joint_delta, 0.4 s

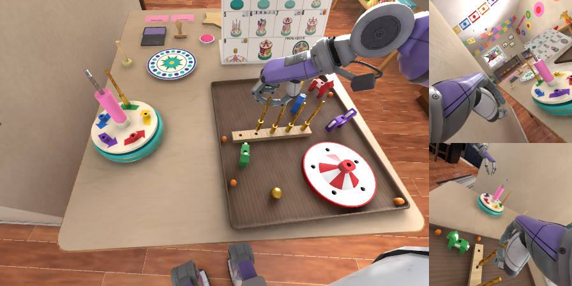R joints 92 87 -67 126 100 -44 -23, 424 -239 881, 6 8 -100, 58 81 10, 0, tips 18 35 106, 19 54 108, 6 45 64, -10 42 57. L joints 95 94 -79 108 148 -16 -67, 519 362 909, 43 -24 -87, -76 42 -50, 10, tips 15 -34 125, 21 -60 126, 4 -59 125, -12 -60 122. Torso joints 341. Base. Head -18 59. Camera 174 -21 1205, 48 -16 -86, -31 -95 0

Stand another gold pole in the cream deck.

R533403524462460436561500t501504498i501496498m500500500r500499501 L500500500500500500500501t500500500i500500500m500500500r500500500 B500500500
